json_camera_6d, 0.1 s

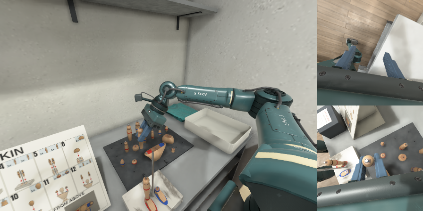R -71 120 505, -53 84 15, -39 -40 83, 20. L -490 451 -118, -1 90 45, -72 -32 62, 66. Base. Head -40 26. Camera 523, 0 -90 -44
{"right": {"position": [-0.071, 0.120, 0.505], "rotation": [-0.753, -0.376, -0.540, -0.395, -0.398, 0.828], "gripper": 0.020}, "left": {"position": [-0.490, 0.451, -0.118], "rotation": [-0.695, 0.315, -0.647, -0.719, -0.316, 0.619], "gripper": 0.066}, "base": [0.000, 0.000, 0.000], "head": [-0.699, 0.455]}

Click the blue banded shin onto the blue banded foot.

{"right": {"position": [-0.051, 0.135, 0.487], "rotation": [-0.695, -0.317, -0.645, -0.541, -0.360, 0.760], "gripper": 0.000}, "left": {"position": [-0.490, 0.451, -0.118], "rotation": [-0.695, 0.314, -0.647, -0.719, -0.316, 0.619], "gripper": 0.066}, "base": [0.000, 0.000, 0.000], "head": [-0.699, 0.455]}
